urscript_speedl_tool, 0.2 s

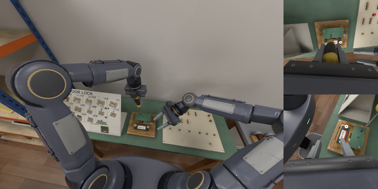R 93 567 286, -68 70 -19, -28 0 96, 52. L -23 500 395, 10 99 -3, 95 -11 -29, 31. Base. Camera 1590, 0 74 67, 100 0 0

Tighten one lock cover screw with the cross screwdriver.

speedl(in_tool([-0.011, -0.007, 0.016, 0.08, 0.01, -0.06]), a=5) # right
rq_move(134) # right
speedl(in_tool([0.020, -0.042, 0.022, 0.29, 0.01, 0.07]), a=5) # left
rq_move(255) # left
set_base([0.000, 0.000, 0.00])
